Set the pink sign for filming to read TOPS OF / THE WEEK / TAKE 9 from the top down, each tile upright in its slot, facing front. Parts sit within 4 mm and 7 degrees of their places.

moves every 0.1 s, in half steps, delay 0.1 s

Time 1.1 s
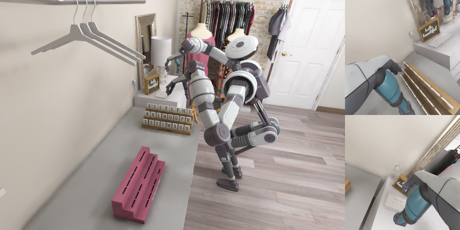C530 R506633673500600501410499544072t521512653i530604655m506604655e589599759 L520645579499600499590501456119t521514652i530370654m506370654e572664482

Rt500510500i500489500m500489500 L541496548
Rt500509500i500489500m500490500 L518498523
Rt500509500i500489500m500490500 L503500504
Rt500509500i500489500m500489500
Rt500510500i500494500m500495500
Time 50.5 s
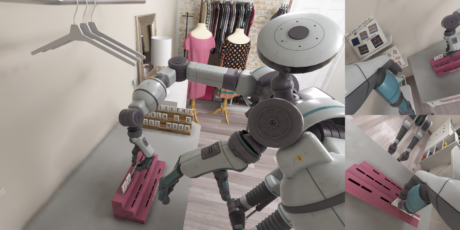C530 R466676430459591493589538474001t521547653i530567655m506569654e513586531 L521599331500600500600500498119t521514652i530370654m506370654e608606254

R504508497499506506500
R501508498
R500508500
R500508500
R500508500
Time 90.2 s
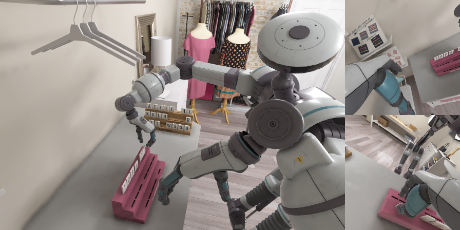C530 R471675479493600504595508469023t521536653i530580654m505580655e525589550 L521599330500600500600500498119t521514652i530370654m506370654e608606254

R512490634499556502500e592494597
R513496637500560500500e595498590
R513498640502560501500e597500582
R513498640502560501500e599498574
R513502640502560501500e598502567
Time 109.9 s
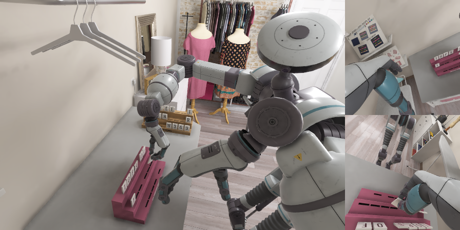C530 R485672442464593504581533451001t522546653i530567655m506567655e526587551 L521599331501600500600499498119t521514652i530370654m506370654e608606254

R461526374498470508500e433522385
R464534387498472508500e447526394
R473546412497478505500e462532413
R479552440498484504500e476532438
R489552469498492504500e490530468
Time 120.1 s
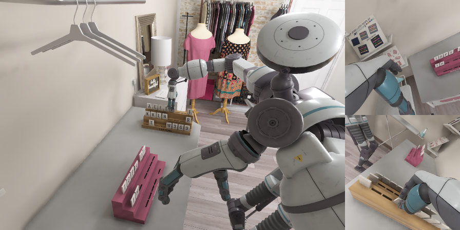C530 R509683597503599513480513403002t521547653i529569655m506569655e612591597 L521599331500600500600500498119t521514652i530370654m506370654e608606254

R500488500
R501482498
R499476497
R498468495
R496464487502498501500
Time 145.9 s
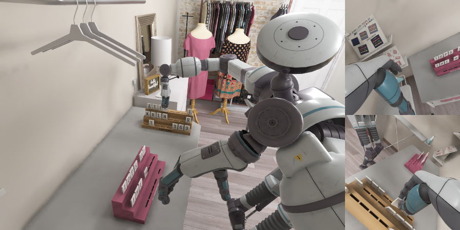C530 R495671579498598517500517401001t522547653i530568654m505569654e601592596 L521599331501600500600499498119t521514652i530370654m506370654e607606254

R489498355505456507500
R488498352503456506500
R490500353503456506500
R489500355503456506500e428504479
R488502357503456506500e421502475
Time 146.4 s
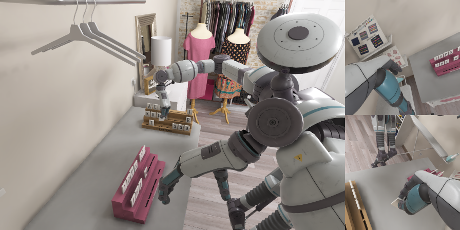C530 R492670541485597519536524410001t522547653i530568654m505569654e588593593 L521599331501600500600499498119t521514652i530370654m506370654e607606254

R487500356501458507500e412506466
R489504355501458507500e413508464
R489500355500456509500
R491508356501456507500
R487504359500456509500i499490496e402512441
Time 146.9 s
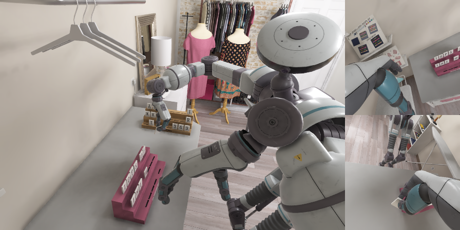C530 R489671504472595514566530431001t522547653i530568654m505569654e565594584 L521599331501600500600499498119t521514652i530370654m506370654e607606254

R487512359498456508500e402510433
R488518361498456508500e402514425
R490528367498460508500e408520421
R490536380498464508500e421524426
R492548406496472507500e442528438
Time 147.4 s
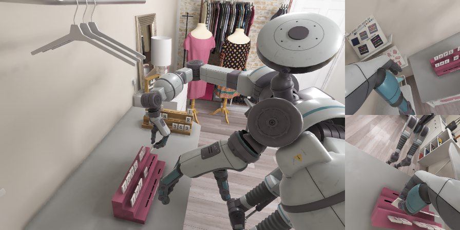C530 R485674467462593501585535461001t521547653i529568654m505569654e540598566 L521599331501600500600499498119t521514652i530370654m506370654e608606254

R495556436497480505500
R498552470496490503500
R500544491497496501500
R502526501
hold
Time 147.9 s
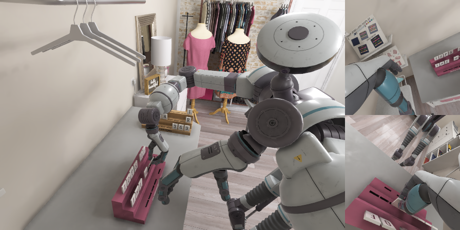C530 R484687452460591493589537474001t521547653i529568654m505569654e531605556 L521599331501600500600499498119t521514652i530370654m506370654e607606254

R500500500500500500500
hold
hold
R500504500502502501500
R501508498502504501500
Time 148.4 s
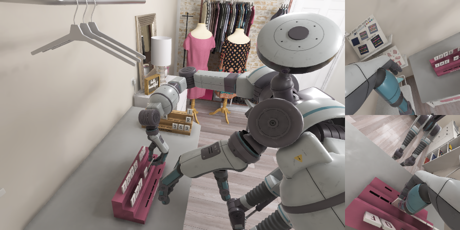C530 R484688452460591493589537474001t521547653i529568654m505569654e531606555 L521599331500600500600500498119t521514652i530370654m506370654e607606254

R502510496502504501500
R501508498
R500506500
R499508502
R500508500
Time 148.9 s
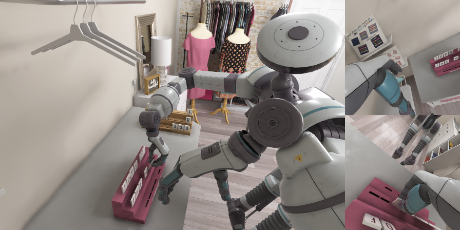C530 R484690452459591495588538472001t521547653i529568654m505569654e530607555 L521599331500600500600500498119t521514652i530370654m506370654e607606254

R500508500
R500506500
R500508500
R500500500
hold
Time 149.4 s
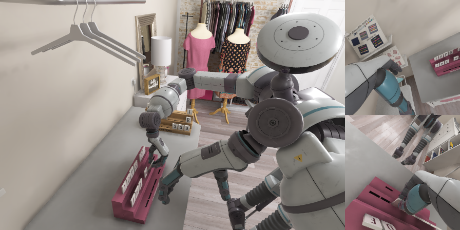C530 R484692452459591494588538472001t521546653i529567654m505569654e530608555 L521599331500600500600500498119t521514652i530370654m506370654e607606254

hold
hold
hold
hold
R498500504497498489500
R495498506495496479500
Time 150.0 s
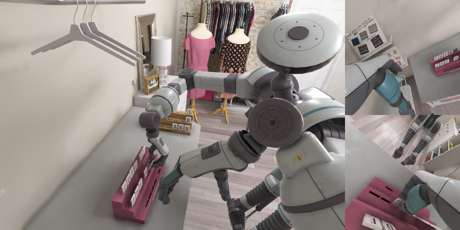C530 R484692452459591495588538472001t521546653i529567654m505569654e530608555 L521599331500600500600500498119t521514652i530370654m506370654e607606254

R492496507493496474500
R490498506495496475500
R486502506499496472500
R479504502503496472500
R477510493511496474500
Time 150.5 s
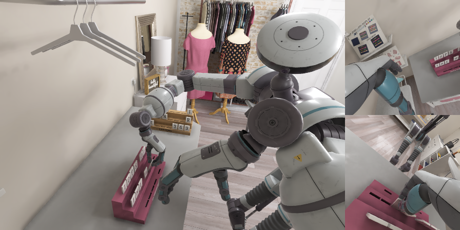C530 R483691453479597490595518474001t521546653i529567654m505569654e528610551 L521599331500600500600500498119t521514652i530370654m506370654e607606254

R480516487519498481500e453498433
R485518485520500488500
R489518490516500495500
R496510495510500498500
hold
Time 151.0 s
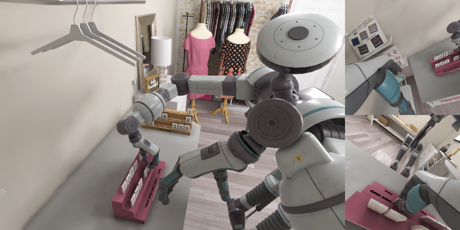C530 R479694451494600501597506477001t521546653i529567654m505569654e519611538 L521599331501600500600499498119t521514652i530370654m506370654e607606254

hold
hold
R497508501t502509497i500493497m501497499
R496508503t501503499i500498499m500499500
Rt500499500i500501500m500501500
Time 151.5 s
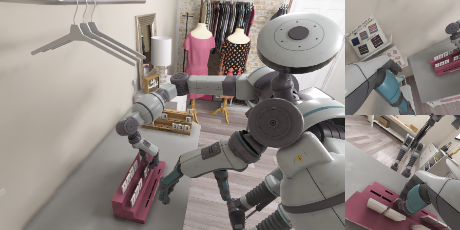C530 R479694451494600503597506477002t521546653i529567654m506569654e518611536 L521599331500600500600500498119t521514652i530370654m506370654e607606254

R497506501
Ri500501500m500501500
Rt500499500i500501500m500501500
R500496500t500497500i500503500m500504500
R502492501t500493500i500509500m500508500
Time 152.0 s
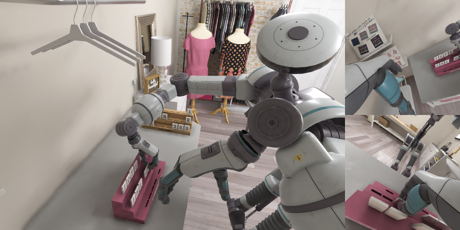C530 R478695451494600503597506477005t521544653i529569654m505570654e518611536 L521599331500600500600500498119t521514652i530370654m506370654e607606254

R503476499t500492500i500510500m500509500
R505458498t501495500
R507438504500502500500i501503501e503468515
R508428515500506500500e510462528
R506434553500516500500e530466556
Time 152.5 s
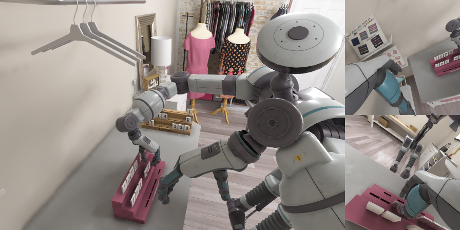C530 R479687451494600503597507477023t521537653i529580654m505580654e519607538 L521599331501600500600499498119t521514652i530370654m506370654e607606254

R505452595500528500500e554474587
R505472626500536500500e575480604
R505480638499538502500e585484602
R507488639500540500500e592486597
R506492636500542500500e592488588
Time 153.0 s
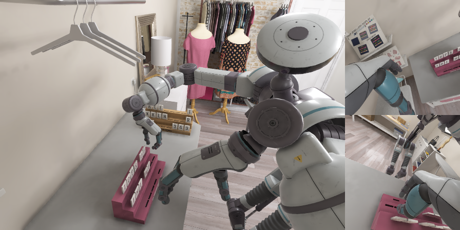C530 R480675475494600505588508454023t522536653i530580655m505580654e533600559 L521599331500600500600500498119t521514652i530370654m506370654e607607254

R505496635502540501500e592490579
R504498637502540501500e592492570
R505498638502540501500e591488563
R507502639502542501500e588488557
R505502638502540501500e585492548
